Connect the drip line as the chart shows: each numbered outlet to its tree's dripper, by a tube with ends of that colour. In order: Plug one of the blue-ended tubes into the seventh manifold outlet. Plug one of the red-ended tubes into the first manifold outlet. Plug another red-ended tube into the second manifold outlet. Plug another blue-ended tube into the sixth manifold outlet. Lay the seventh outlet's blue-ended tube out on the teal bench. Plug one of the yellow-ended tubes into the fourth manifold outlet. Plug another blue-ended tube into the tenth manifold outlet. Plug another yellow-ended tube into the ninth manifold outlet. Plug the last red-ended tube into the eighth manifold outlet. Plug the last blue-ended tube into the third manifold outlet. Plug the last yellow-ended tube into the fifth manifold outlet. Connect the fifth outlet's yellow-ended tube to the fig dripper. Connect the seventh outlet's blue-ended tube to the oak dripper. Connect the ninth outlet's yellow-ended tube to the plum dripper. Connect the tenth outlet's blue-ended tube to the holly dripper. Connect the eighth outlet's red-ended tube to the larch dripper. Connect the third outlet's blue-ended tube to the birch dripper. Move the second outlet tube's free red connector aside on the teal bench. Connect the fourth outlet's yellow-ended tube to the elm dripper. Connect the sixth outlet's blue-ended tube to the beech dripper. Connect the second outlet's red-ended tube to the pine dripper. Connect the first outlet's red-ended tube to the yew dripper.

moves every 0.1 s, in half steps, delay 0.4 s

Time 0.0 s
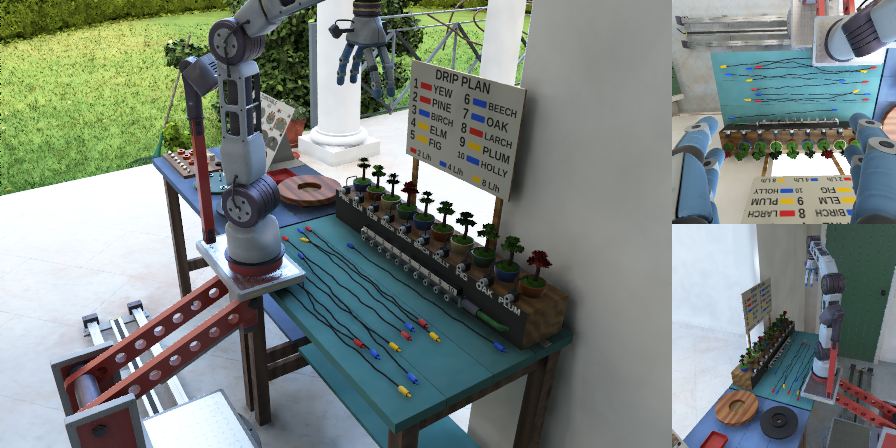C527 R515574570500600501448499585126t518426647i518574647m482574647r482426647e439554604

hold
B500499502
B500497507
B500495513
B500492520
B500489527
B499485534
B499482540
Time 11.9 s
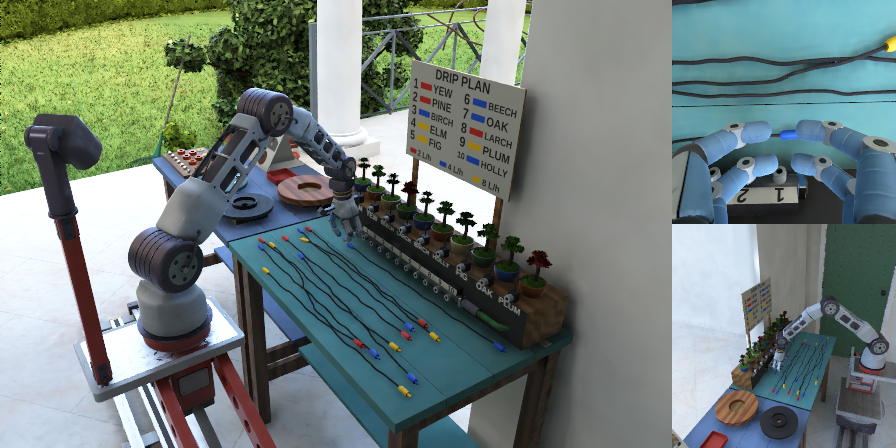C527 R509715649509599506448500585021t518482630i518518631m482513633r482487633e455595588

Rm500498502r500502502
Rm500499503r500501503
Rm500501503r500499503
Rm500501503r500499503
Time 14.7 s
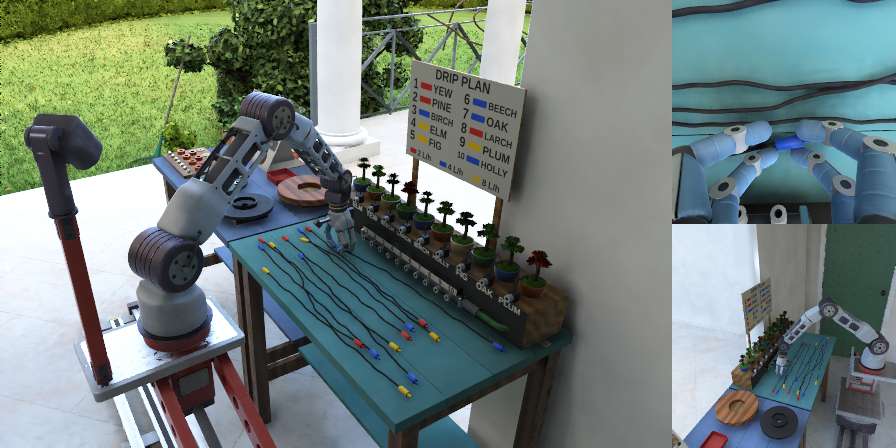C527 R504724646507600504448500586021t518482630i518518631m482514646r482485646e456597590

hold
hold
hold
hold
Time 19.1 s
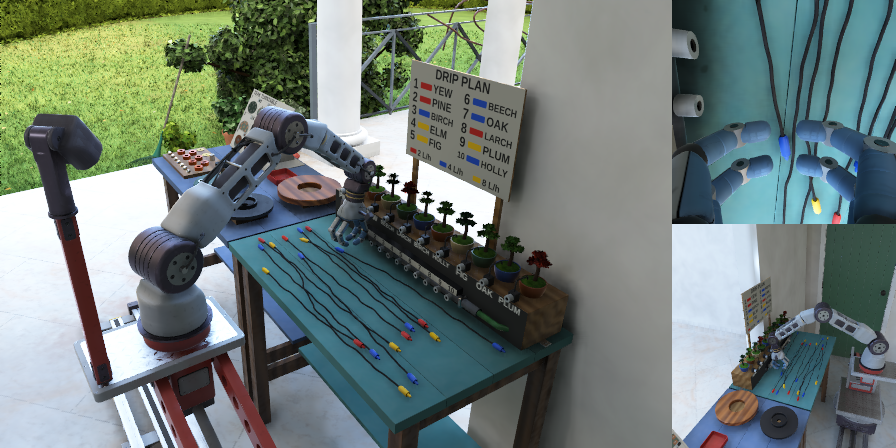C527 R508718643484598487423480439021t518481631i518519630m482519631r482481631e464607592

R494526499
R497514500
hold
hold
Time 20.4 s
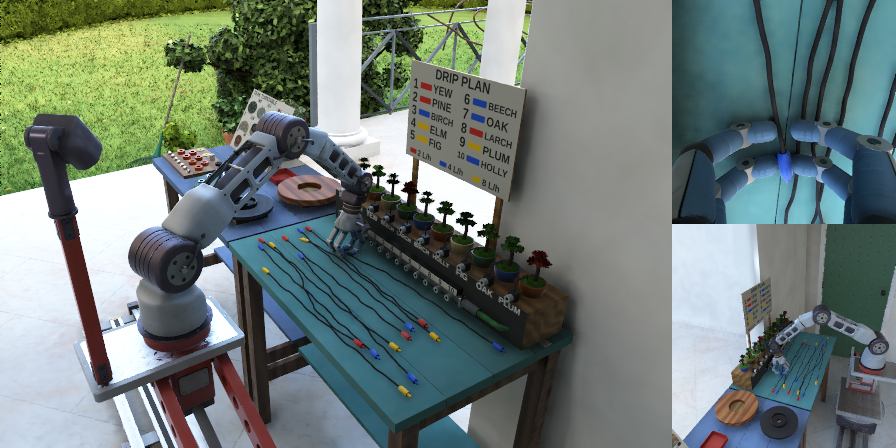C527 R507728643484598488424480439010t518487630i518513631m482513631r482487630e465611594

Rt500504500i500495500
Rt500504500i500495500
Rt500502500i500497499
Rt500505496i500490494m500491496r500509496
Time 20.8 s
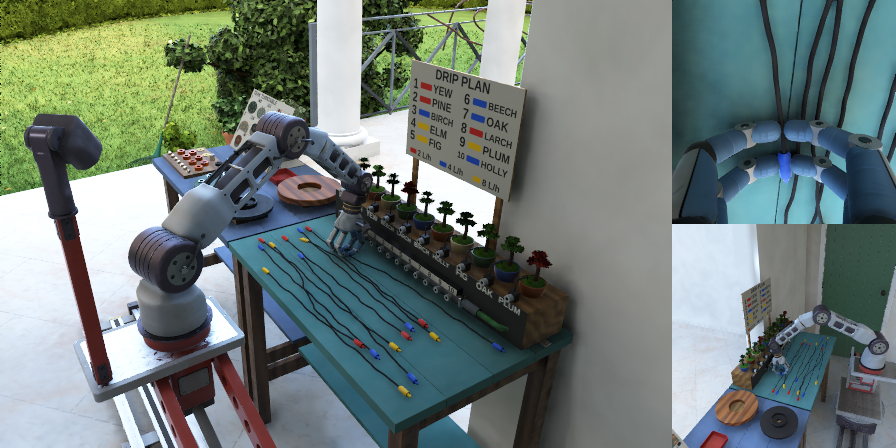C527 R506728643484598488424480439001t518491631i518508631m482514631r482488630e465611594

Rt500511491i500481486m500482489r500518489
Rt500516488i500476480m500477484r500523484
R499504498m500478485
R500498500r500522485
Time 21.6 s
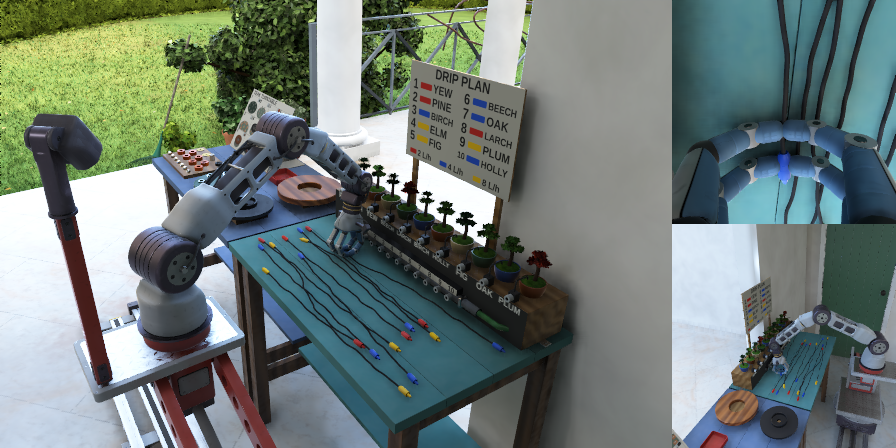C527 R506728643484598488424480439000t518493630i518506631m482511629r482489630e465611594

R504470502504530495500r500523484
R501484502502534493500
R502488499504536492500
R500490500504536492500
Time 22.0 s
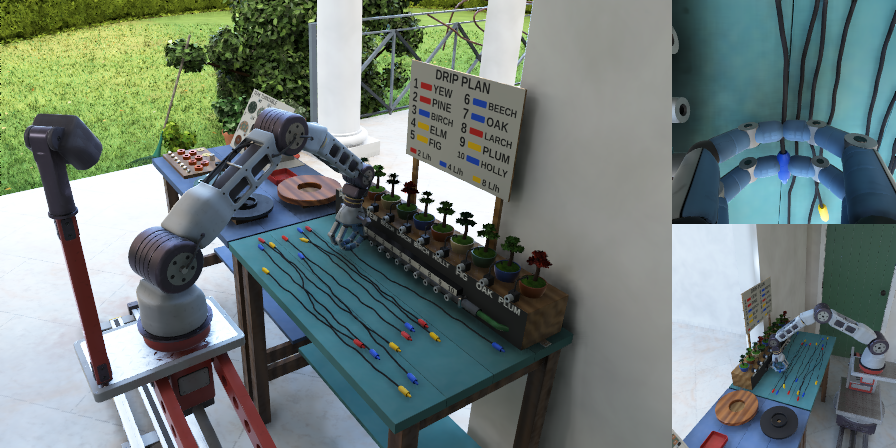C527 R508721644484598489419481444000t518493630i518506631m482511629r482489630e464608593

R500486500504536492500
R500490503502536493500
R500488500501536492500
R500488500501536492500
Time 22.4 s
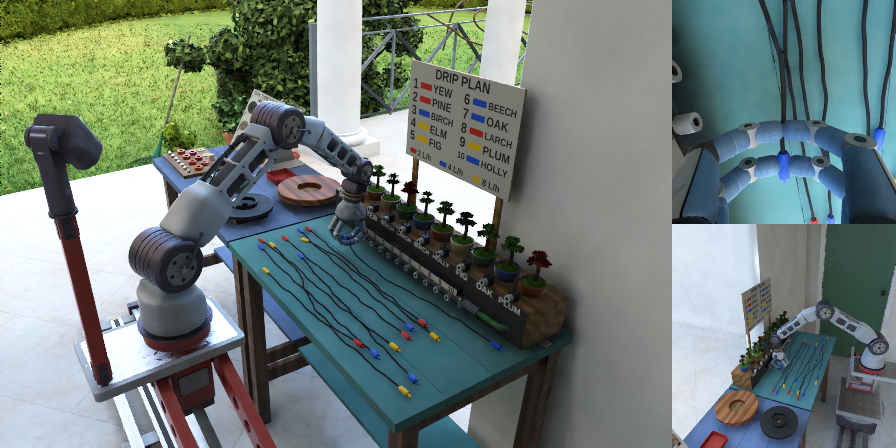C527 R508717644488599495407487465000t518493630i518506631m482511629r482489630e463603590

R500488500501536492500
R502488499500536493500
R502490499500536493500
R507486490500538493500
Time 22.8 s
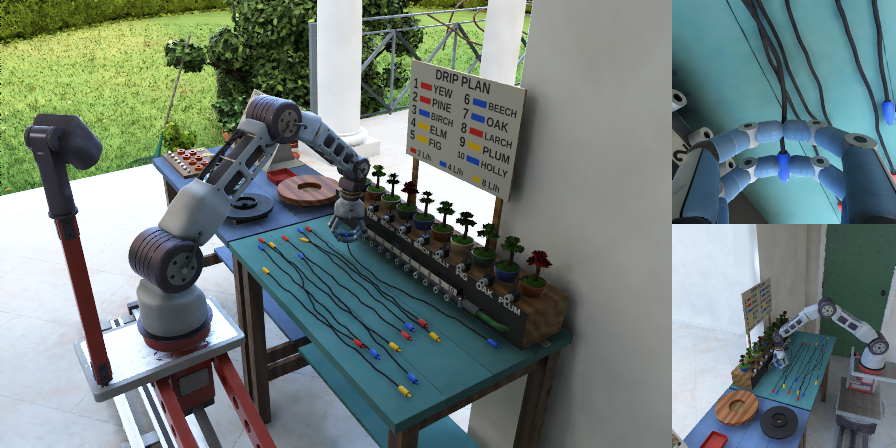C527 R508715644493600499401493491000t518493631i518506631m482511629r482489630e461599588

R515486474499538496500
R524486458499536498500
R529486449500536500500
R533484441500538500500
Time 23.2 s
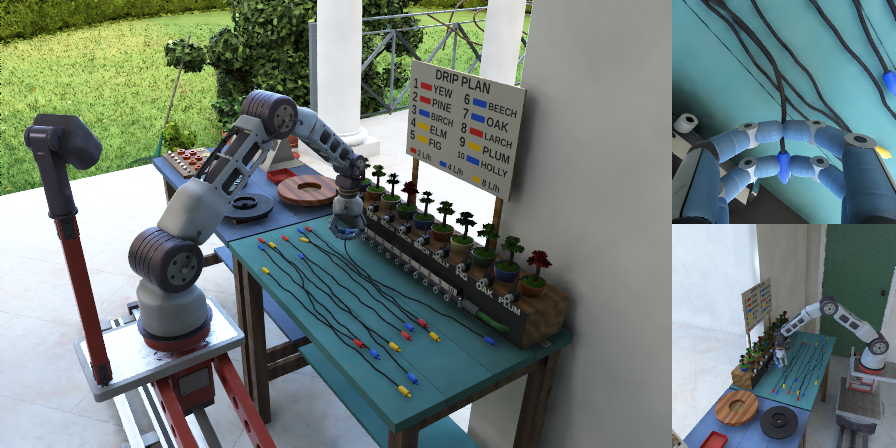C527 R509712644499600501402498518000t518493631i518506631m482511629r482489630e458596587

R535484440500538500500
R535486440500536500500
R537486436500536500500
R541494428498536501500
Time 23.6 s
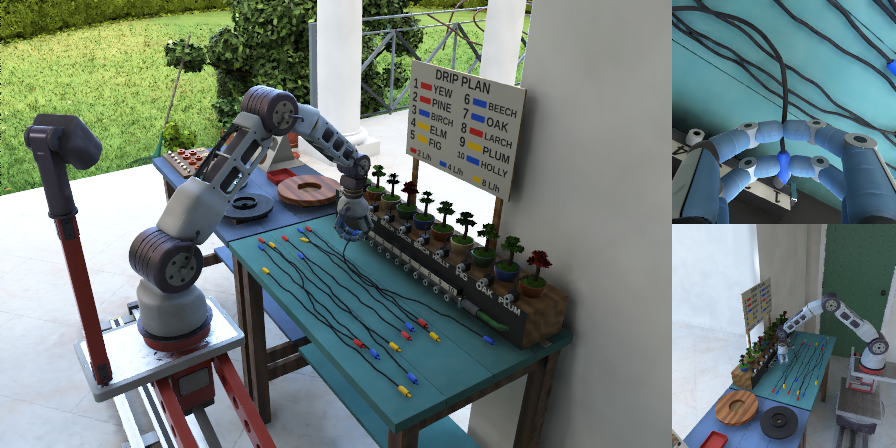C527 R514709634500600500410500544000t518493631i518506631m482511629r482489630e459592582

R546502417498534501500
R551512410499530498500
R551520408499524498500
R552526409500518500500
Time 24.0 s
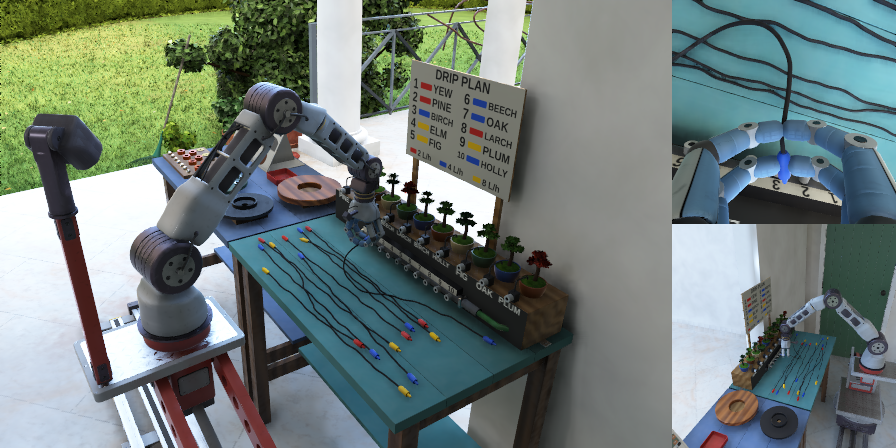C527 R521706621500600500426500567000t518493631i518506631m482511629r482489630e462588574

R552530409500516500500
R550534426500512500500
R548540457499508498500
R539538486
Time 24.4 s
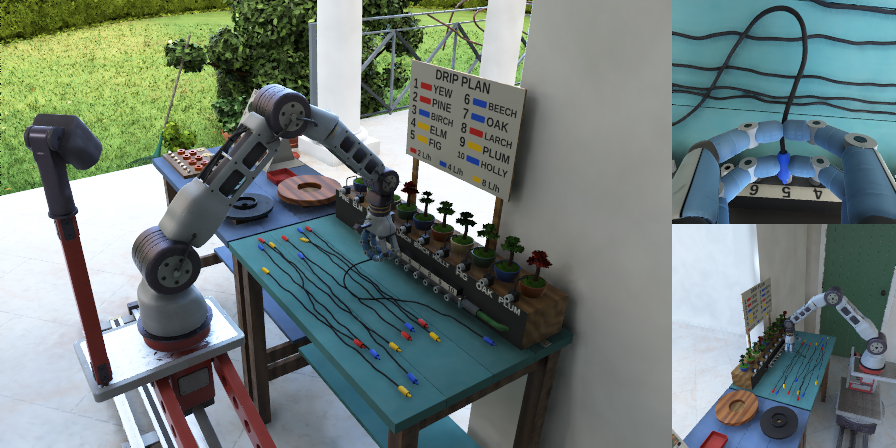C527 R532709602500600500441500581000t518493631i518506631m482511629r482489630e468587565

R530528503
R518516507500500500500
R506508505
hold
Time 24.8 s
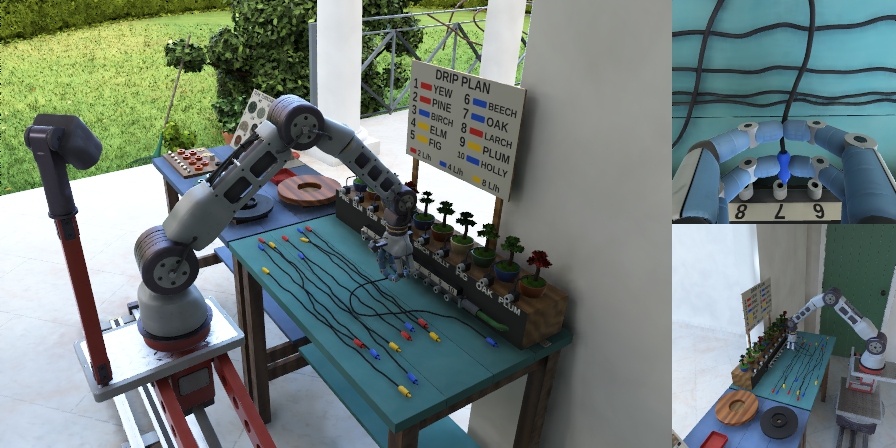C527 R542717589500600500448500585000t518493631i518506631m482511629r482489630e476592559

hold
hold
hold
hold
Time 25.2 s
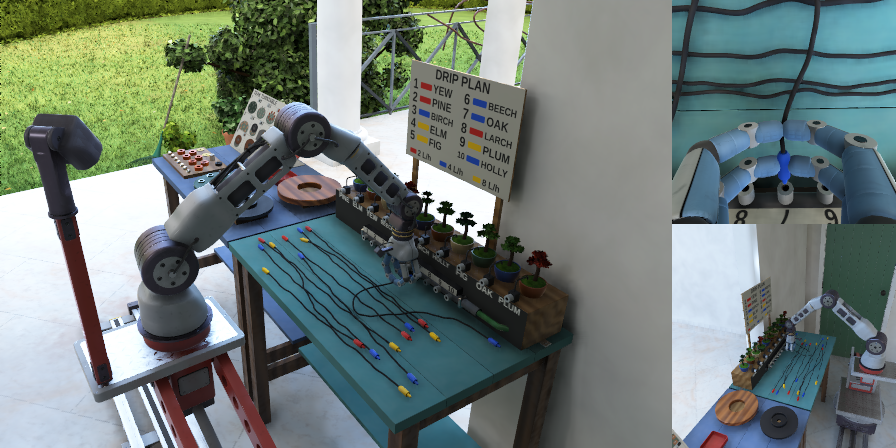C527 R545720590500600500448500585000t518493631i518506631m482511629r482489630e480597560

hold
hold
hold
hold
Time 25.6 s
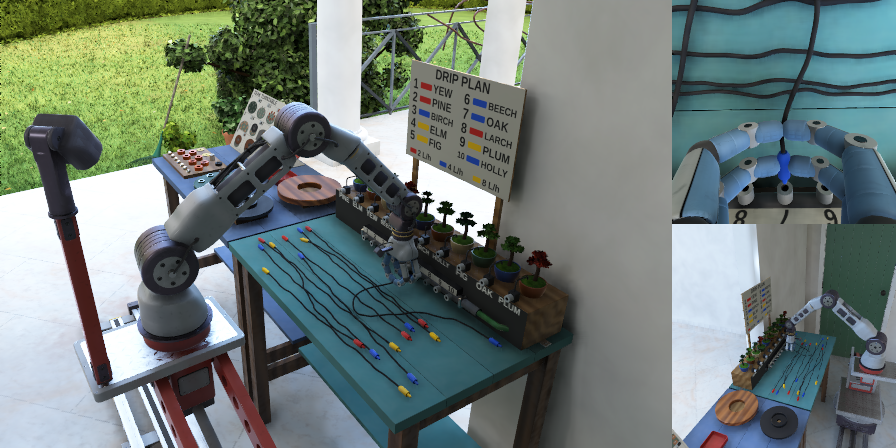C527 R545720590500600500448500585000t518493631i518506631m482511629r482489630e479597560

hold
R506502505500502500500
R512504509500504500500
R514506509
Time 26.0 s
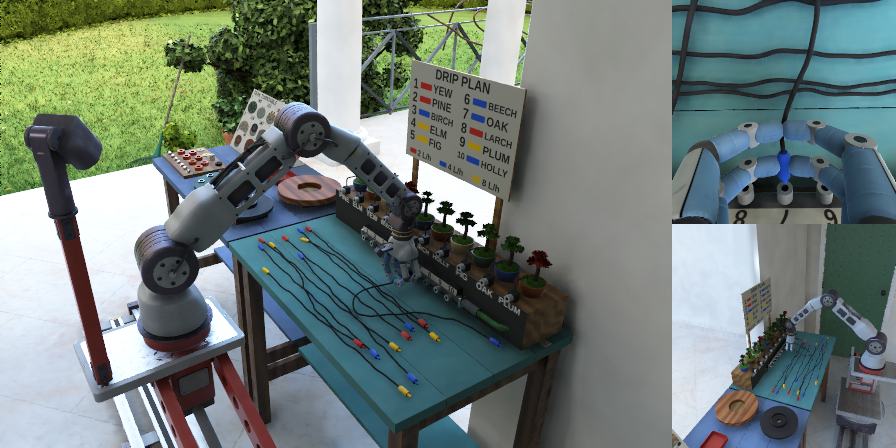C527 R545720590500600500448500585000t518493631i518506631m482511629r482489630e479597560

R514504509
R513500508
R513498508
R513498508t500516488
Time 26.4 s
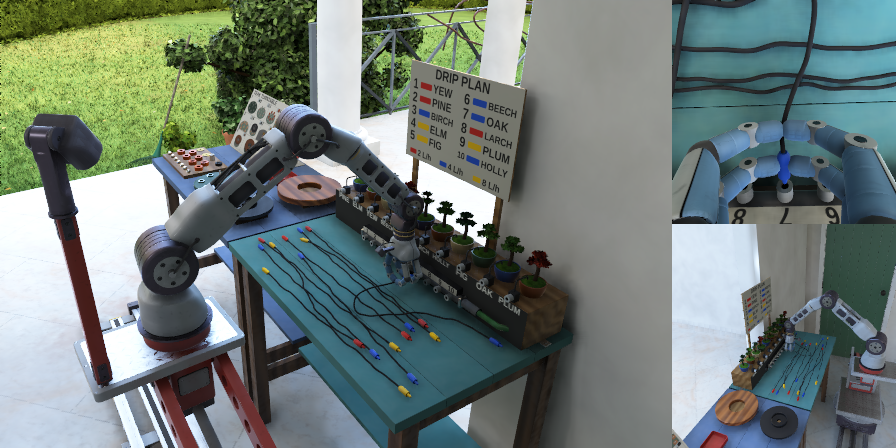C527 R547721591500600500449500586000t518493631i518506631m482511629r482489630e480598561

R514496509
Ri500475480
hold
Rm500478485
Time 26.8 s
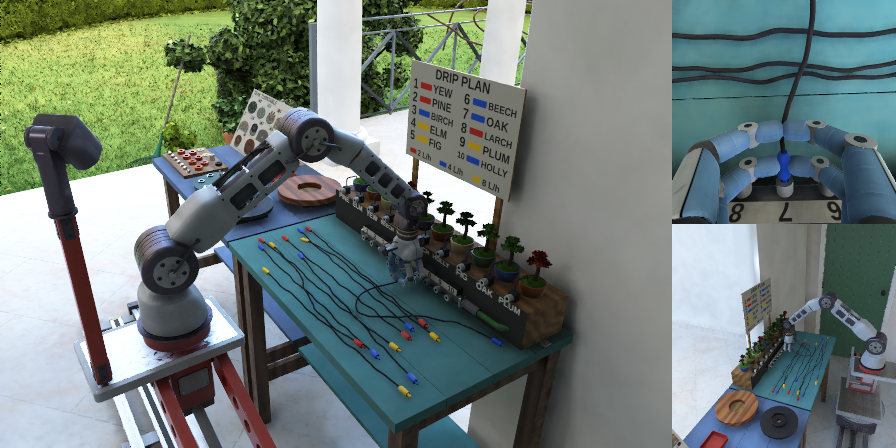C527 R549721592499600500449500586000t518493631i518506631m482511629r482489630e482600561

hold
hold
hold
hold
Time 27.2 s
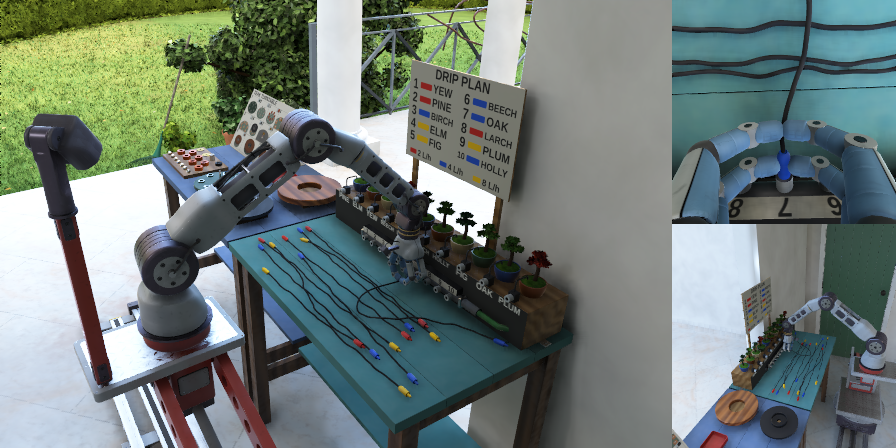C527 R550721593500600500449500586000t518493631i518506631m482511629r482489630e482601562

hold
hold
hold
hold
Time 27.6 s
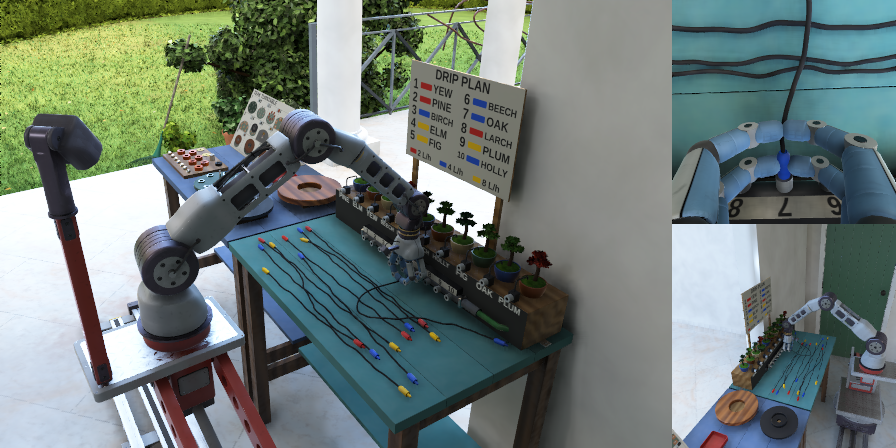C527 R550721593500600500449500586000t518493631i518506631m482511629r482489630e482601562

hold
hold
R502498499
R499498498
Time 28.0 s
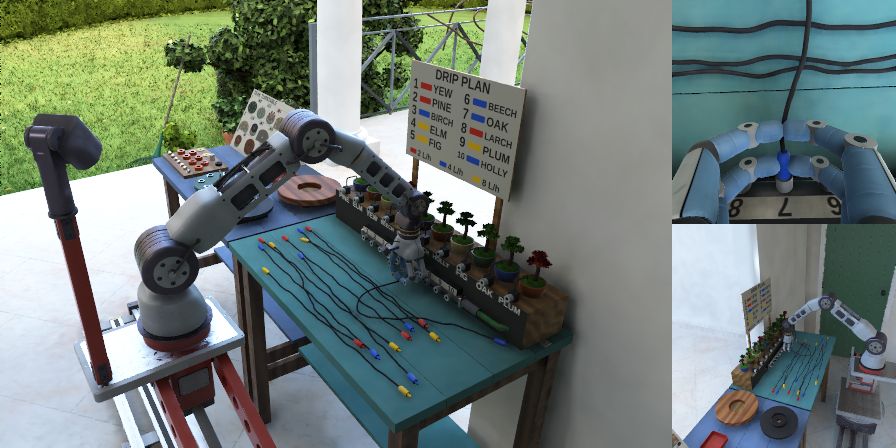C527 R550721593500600500449500586000t518493631i518506631m482511629r482489630e482601562

R498498497
hold
hold
hold
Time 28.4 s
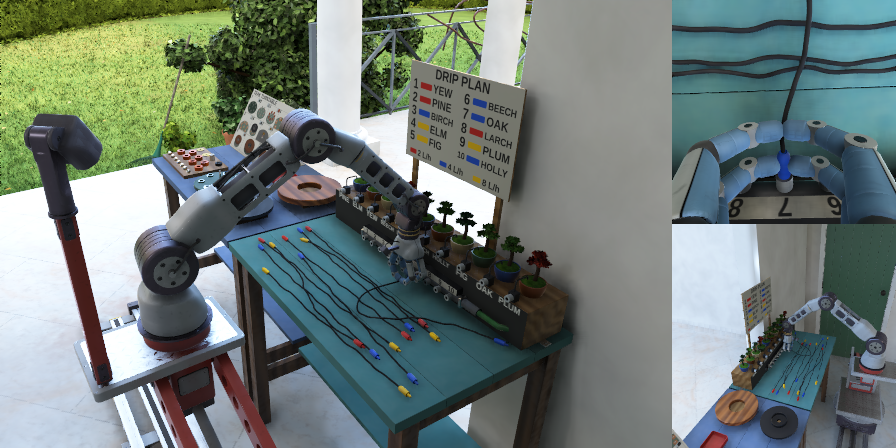C527 R550721593500600500449500586000t518493631i518506631m482511629r482489630e482601562

hold
hold
hold
hold
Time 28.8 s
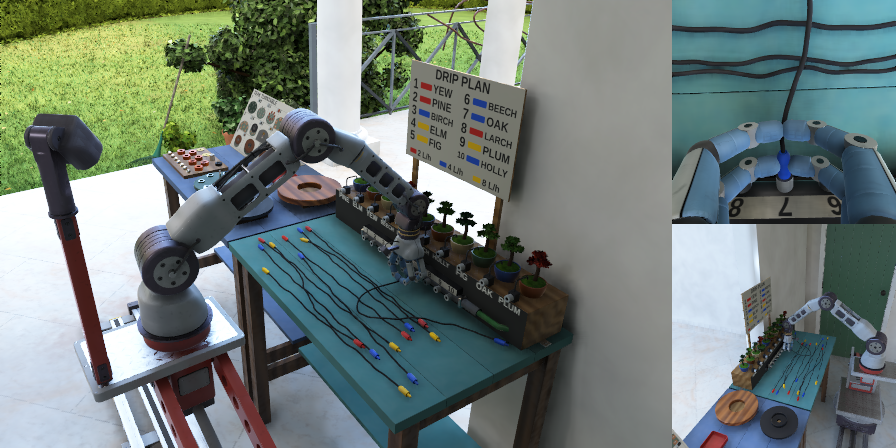C527 R550721593500600500449500586000t518493631i518506631m482511629r482489630e482601562

Rt500515489i500476481m500479486r500522484
Rt500507493i500486488m500487491r500515490
Rt500496498i500502496m500500498r500501497
Rt500489500i500512499m500507501r500493500
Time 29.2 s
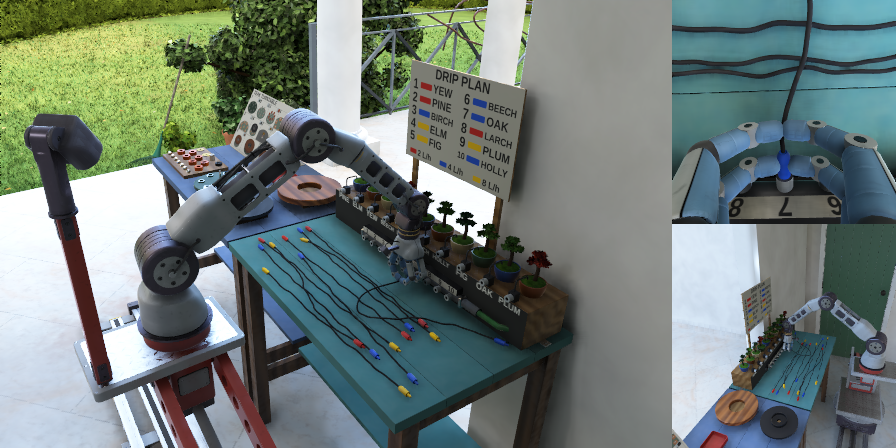C527 R550721593500600500449500586000t518493631i518506631m482511629r482489630e482601562

Rt500488501i500514500m500508501r500492500
Rm500509502r500492501
Rt500497501i500505501m500504501r500497501
Rm500501500
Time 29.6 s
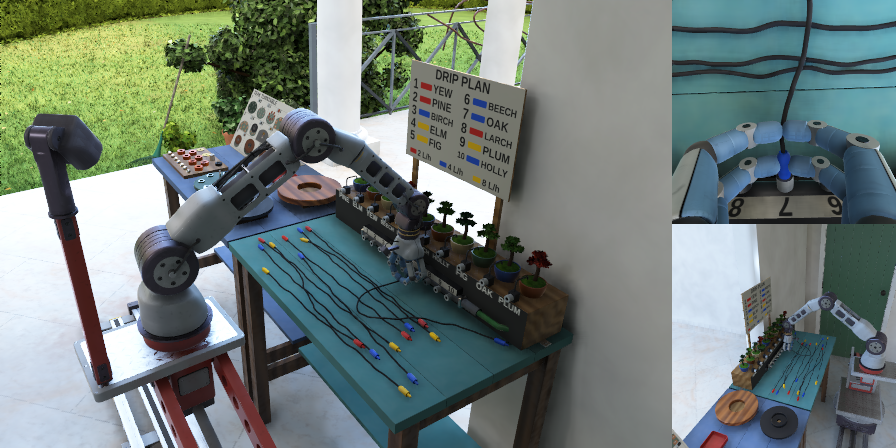C527 R550721593500600500449500586000t518491629i518507629m482512629r482488630e482601562

R498496501t500501500i500499500m500499500
R497486500i500499500
R494472495500502500500
R489452486501508502500
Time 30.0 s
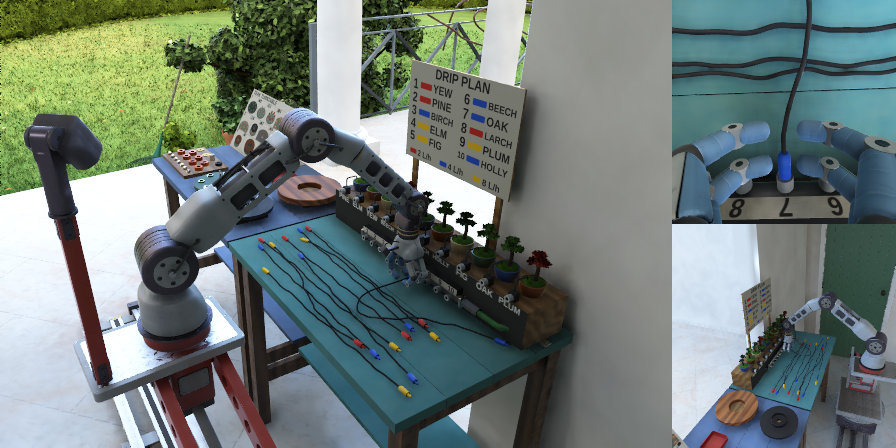C527 R550721593500600500449500586023t518480631i518519630m482520630r482481631e482600561

R487448475503514500500
R488468464503524500500
R492494459504532502500
R494506458505536504500
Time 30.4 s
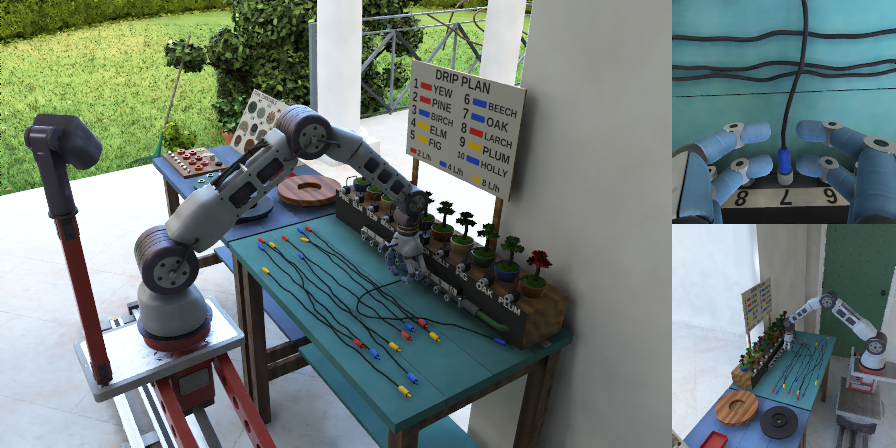C527 R549717592500600500450500587021t518481630i518519630m482519630r482481631e480598561

R494508458505536504500
R494506458504536502500
R495506456504536499500
R494506458504536499500
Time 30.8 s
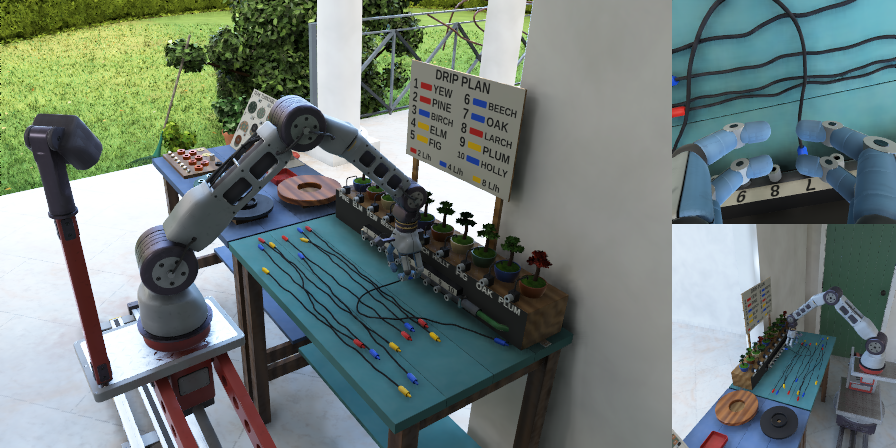C527 R546711584500600503468497595021t518481630i518518630m482519630r482481631e477591555

R492506456506536501500
R494506458506534501500
R495506456504534499500
R494506458504536499500
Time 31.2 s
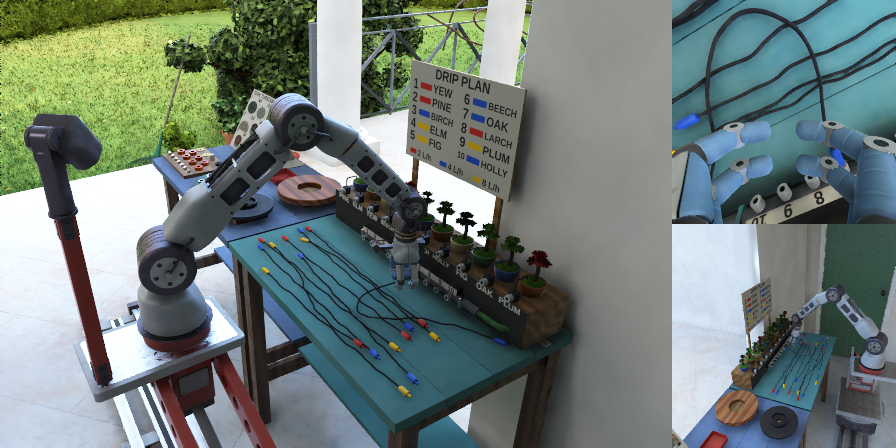C527 R545713576500600507494493600021t518481630i518518630m482519630r482481631e477589550

R492506456504536499500
R492506456504536499500
R494506458504536499500
R494506458505536496500
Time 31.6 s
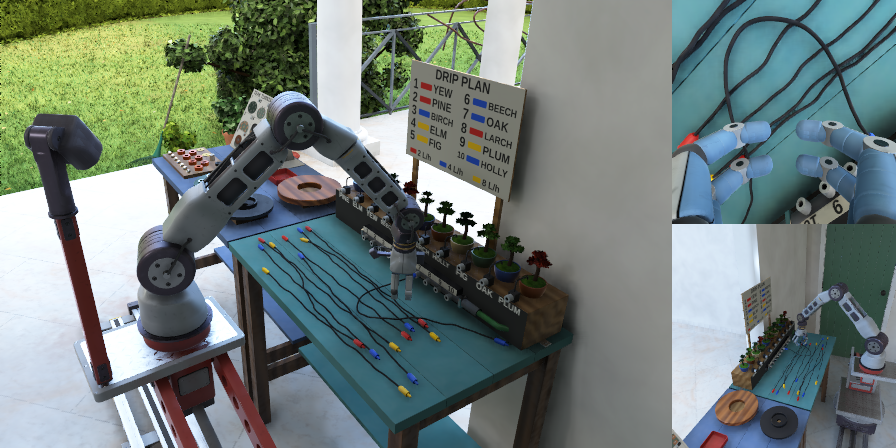C527 R544714567502599510520490597021t518481630i518518630m482519630r482481631e476587544

R494508458505534496500
R492506456503534498500
R494506458503536498500
R494506458503536498500
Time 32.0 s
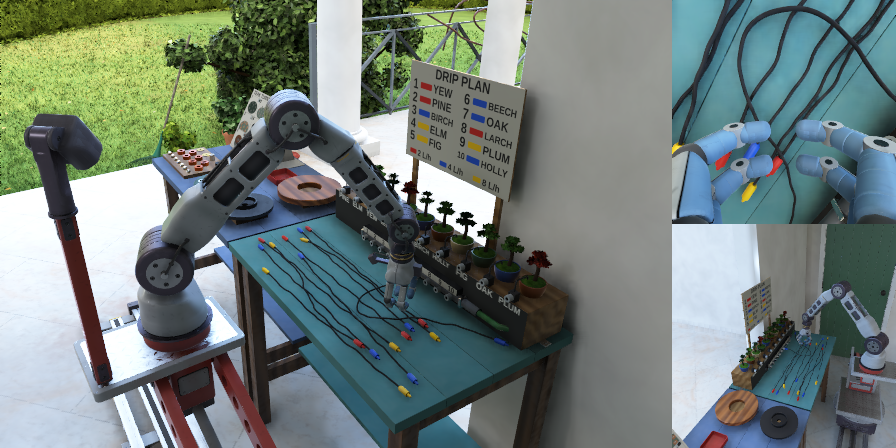C527 R542715557506599512545486588021t518481630i518518630m482519630r482481631e475584539

R492508459503534498500
R493506460502532496500
R493504468502528496500
R495504476503520498500
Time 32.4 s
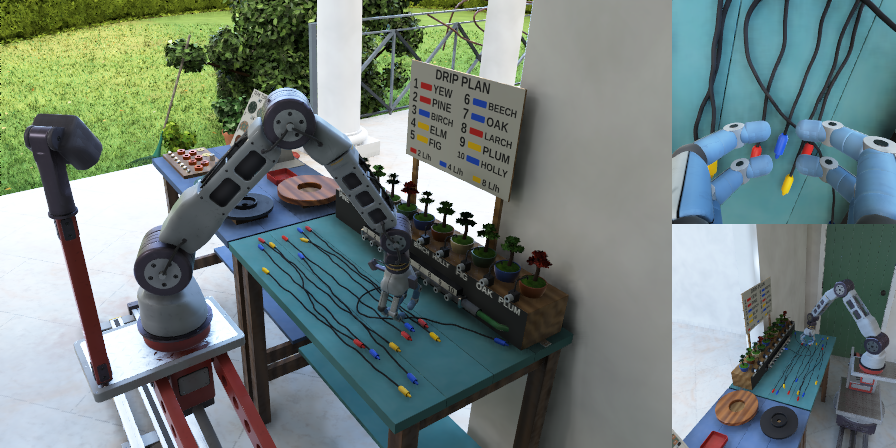C527 R541717548512598513566483573021t518481630i518518630m482519630r482481631e474582534

R498502487502512499500
hold
hold
R501510502
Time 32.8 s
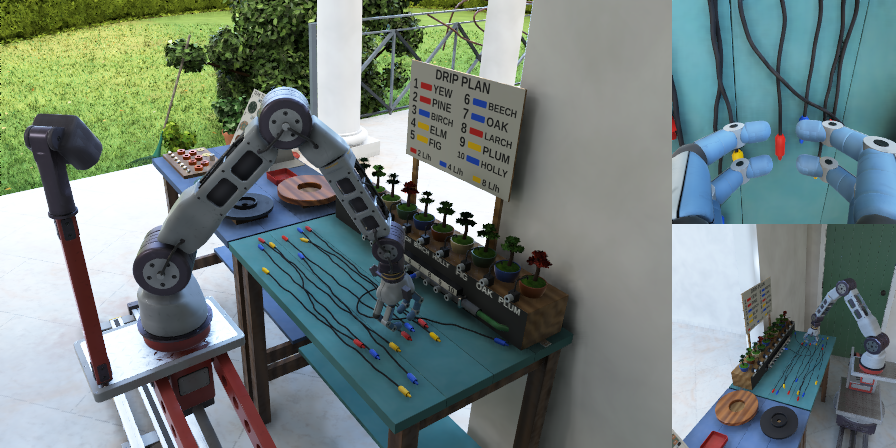C527 R539718541517598512580480556021t518481630i518518630m482519630r482481631e473581530

R502522503
R504534505
R505540506500498500500
R505536506
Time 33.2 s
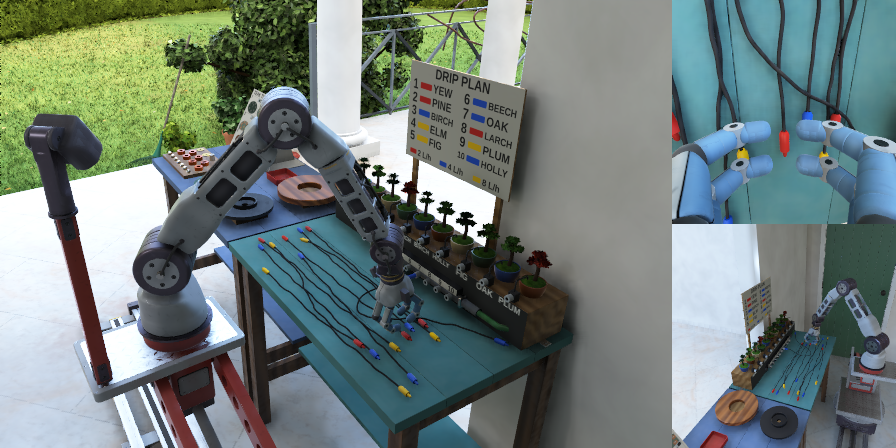C527 R539718540518598512582479553021t518481630i518518630m482519630r482481631e473581529

R502528506
R500514503
R500506500
hold
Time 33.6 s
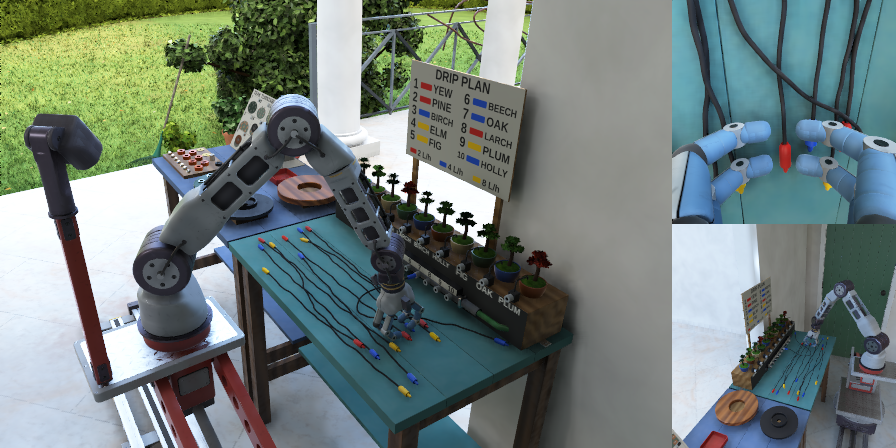C527 R540726541517598512582479554021t518481630i518518630m482519630r482481631e477585530

hold
Rt500502501i500497500m500497500r500503501
Rt500504501i500495500m500495500r500504501
Rr500504501
Rt500504500i500495500m500495500r500505500
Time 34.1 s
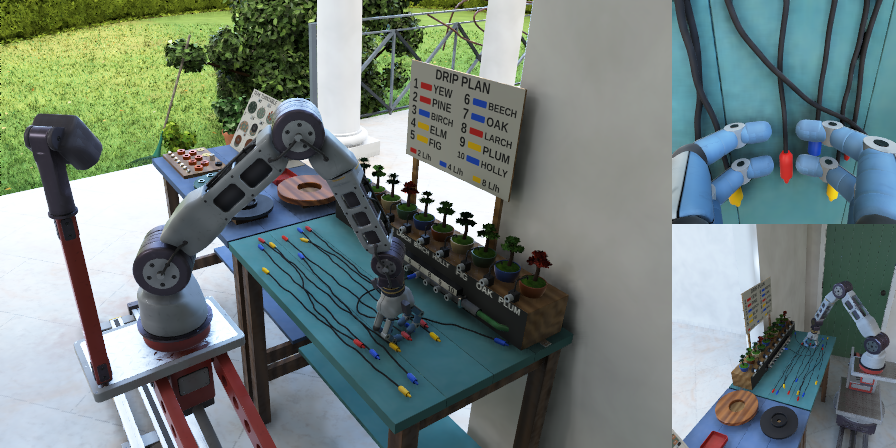C527 R540728541517598511582480554020t518482630i518518630m482519630r482482630e479587530

Ri500495500m500495500r500505500
Rt500503500i500495500m500495500r500505500
Rt500503500i500495500m500501500r500500501
Rt500504501i500495500
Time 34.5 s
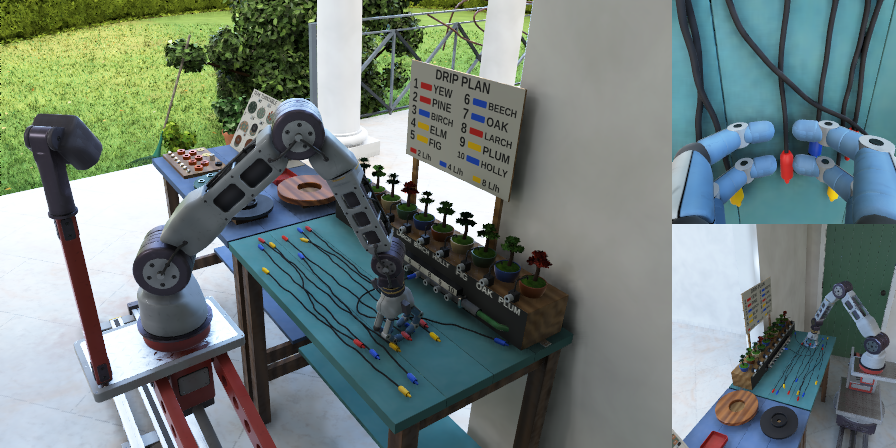C527 R540728541517598511582480554014t518485630i518515630m482515630r482486630e479587530

Rt500504500i500495500r500499500
Rt500504500i500495500
Rt500504500i500495500
Rt500505499i500499499
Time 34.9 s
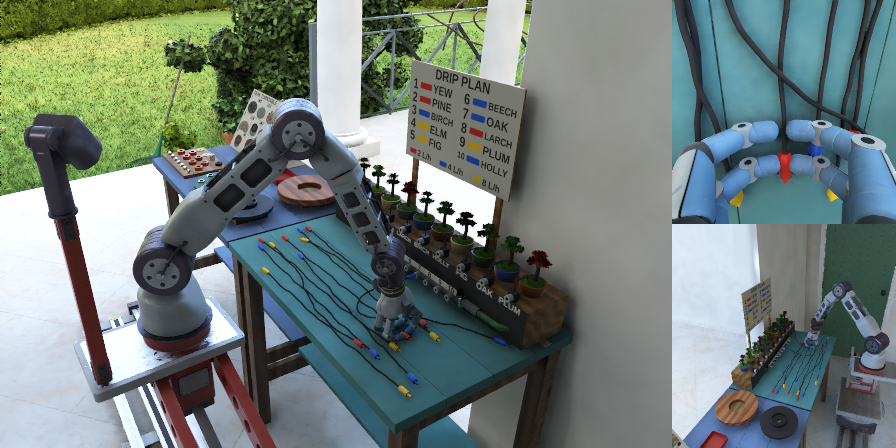C527 R540728541517598511581479554005t518488630i518509631m482512631r482488631e479587530

Rt500504497i500493495m500494497r500506497
Ri500492495m500493497r500507497
R500496500
R497482500m500495498
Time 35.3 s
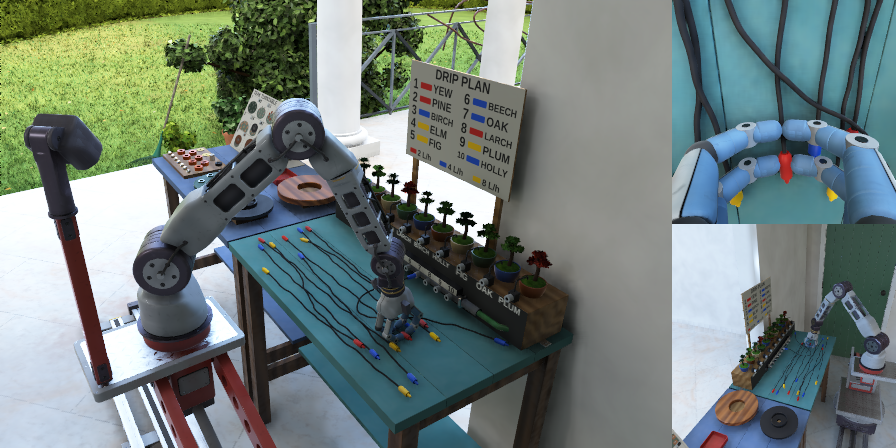C527 R540728541517598511581479554000t518491631i518506632m482514630r482488630e479587530

R484468495497494502500t500505497r500506497
R464460484493486508500i500491495m500494497r500507497
R446466480489480513500t500506496m500493496r500508496
R436478480487474517500i500490494m500492496
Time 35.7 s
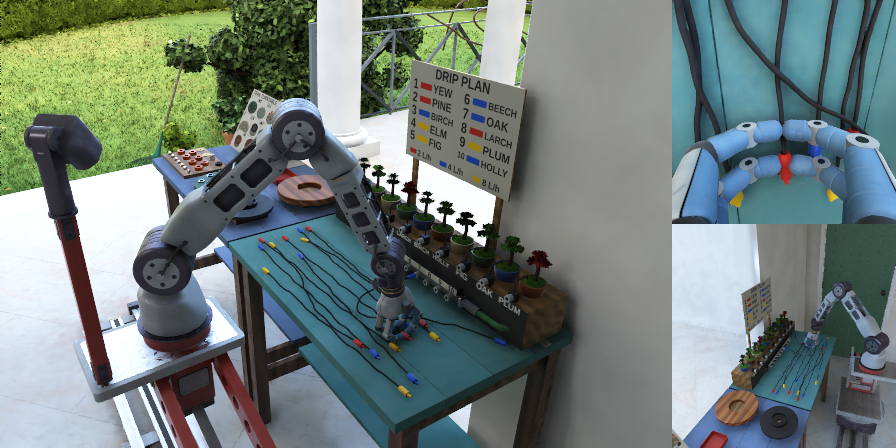C527 R540728541517598512581479554000t518491631i518506631m482512630r482489630e479587530

R432488488486468515500t500507495i500489493m500491495r500509495
R436492497487466512500i500488493m500490495r500510495
R444494509490464510500t500508495i500487492r500511494
R451496521493462508500m500489494
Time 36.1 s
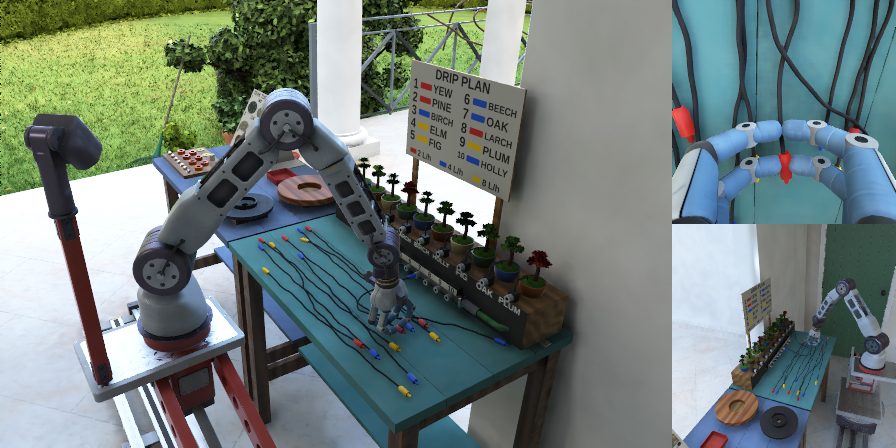C527 R533721538512599509577485562000t518491631i518506631m482512630r482490630e473581529

R459496532497462502500t500509494i500486491m500488493r500512493
R464498539498462501500t500510493i500485490r500513492
R466498542498462501500m500486492r500514492
R468498544500462500500t500511493i500484489r500514491
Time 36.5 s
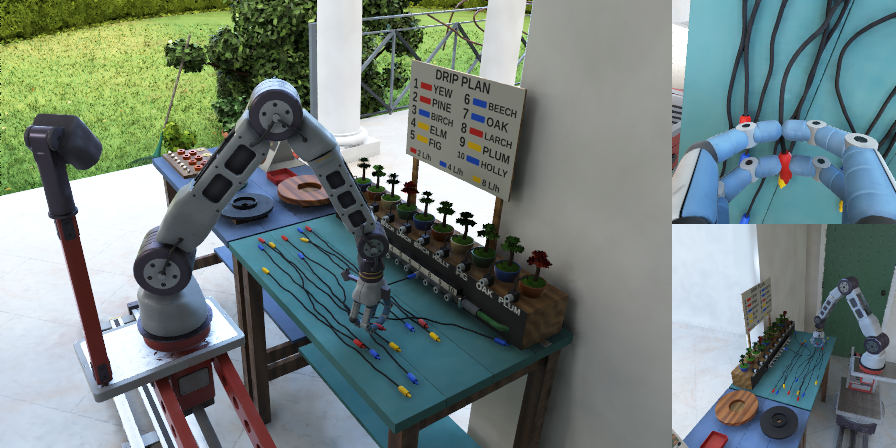C527 R519719537501600501560498580000t518491631i518506631m482512630r482490630e467577531

R466498542501464502500i500483489m500485491r500515491
R468498538501464502500t500512492i500482488m500484490r500516490
R475500531500470500500i500481487m500483490r500517490
R484500522500480500500t500513491i500481486m500483489r500518489
